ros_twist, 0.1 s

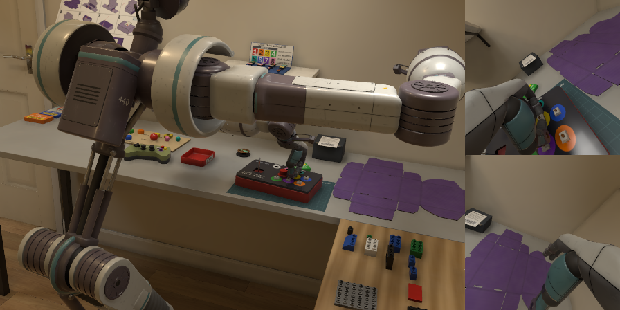R 714 -635 282, 0 1 -100, 99 -16 0, 119, tips 21 -14 152, 30 130 154, 6 130 155. L 625 -253 49, 0 1 -100, -100 -4 0, 1, tips 25 -42 133, 27 -72 135, 9 -56 79. Base. Camera -881 -785 729, 83 43 -36, 48 -88 5

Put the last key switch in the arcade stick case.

right_twist: {linear: {x: 0.000, y: 0.000, z: 0.000}, angular: {x: 0.00, y: 0.00, z: 0.00}}
right_gripper: {position: 0.119}
right_thumb: {thumb_x: 0.000, thumb_y: 0.000, thumb_z: 0.000}
right_index: {index_x: 0.000, index_y: 0.000, index_z: 0.000}
right_middle: {middle_x: 0.000, middle_y: 0.000, middle_z: 0.000}
left_twist: {linear: {x: 0.000, y: 0.000, z: 0.000}, angular: {x: 0.00, y: 0.00, z: 0.00}}
left_gripper: {position: 0.000}
left_thumb: {thumb_x: 0.000, thumb_y: 0.000, thumb_z: 0.000}
left_index: {index_x: 0.000, index_y: 0.000, index_z: 0.000}
left_middle: {middle_x: 0.000, middle_y: 0.000, middle_z: 0.000}
cmd_vel: {linear: {x: 0.000, y: 0.000}, angular: {z: 0.00}}
